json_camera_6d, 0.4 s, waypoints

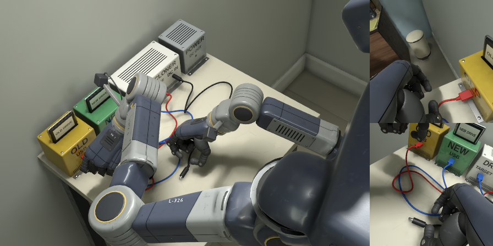R 4 93 1310, -11 82 56, -85 -37 37, 11, tips 17 29 107, 17 65 108, 7 44 74, -10 40 66, -21 39 59. L -198 90 1263, -17 44 88, 63 -64 44, 8, tips 18 -31 106, 18 -63 107, 6 -43 74, -10 -40 66, -21 -39 59. Base. Camera 1112, -7 -62 -78
{"right": {"position": [0.004, 0.093, 1.310], "rotation": [-0.511, 0.440, -0.738, -0.853, -0.367, 0.371], "gripper": 0.011, "thumb": [0.017, 0.029, 0.107], "index": [0.017, 0.065, 0.108], "middle": [0.007, 0.044, 0.074], "ring": [-0.010, 0.040, 0.066], "little": [-0.021, 0.039, 0.059]}, "left": {"position": [-0.198, 0.090, 1.263], "rotation": [-0.758, -0.629, 0.173, 0.631, -0.639, 0.441], "gripper": 0.008, "thumb": [0.018, -0.031, 0.106], "index": [0.018, -0.063, 0.107], "middle": [0.006, -0.043, 0.074], "ring": [-0.010, -0.040, 0.066], "little": [-0.021, -0.039, 0.059]}, "base": [0.000, 0.000, 0.000]}

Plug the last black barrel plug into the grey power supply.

{"right": {"position": [0.003, 0.123, 1.319], "rotation": [-0.504, 0.443, -0.741, -0.857, -0.360, 0.367], "gripper": 0.011, "thumb": [0.017, 0.028, 0.107], "index": [0.017, 0.065, 0.108], "middle": [0.006, 0.044, 0.074], "ring": [-0.010, 0.040, 0.066], "little": [-0.021, 0.039, 0.059]}, "left": {"position": [-0.198, 0.090, 1.263], "rotation": [-0.758, -0.629, 0.173, 0.631, -0.638, 0.441], "gripper": 0.008, "thumb": [0.018, -0.031, 0.106], "index": [0.018, -0.063, 0.107], "middle": [0.006, -0.043, 0.074], "ring": [-0.010, -0.040, 0.066], "little": [-0.021, -0.040, 0.059]}, "base": [0.000, 0.000, 0.000]}
